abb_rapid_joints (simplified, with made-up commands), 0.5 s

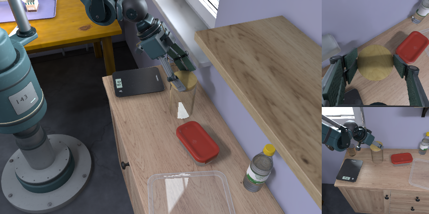R joints -22 19 144 -4 54 8, 772 283 189, 57 17 -81, 27 -96 -1, 98. Torso joints 167. Camera 1118 -455 896, -35 58 -73, 85 53 2
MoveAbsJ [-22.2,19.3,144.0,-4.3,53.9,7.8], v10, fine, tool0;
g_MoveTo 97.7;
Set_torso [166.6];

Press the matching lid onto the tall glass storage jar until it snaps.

MoveAbsJ [-22.5,19.7,144.2,-5.0,54.4,8.1], v10, fine, tool0;
g_MoveTo 87.5;
Set_torso [165.7];
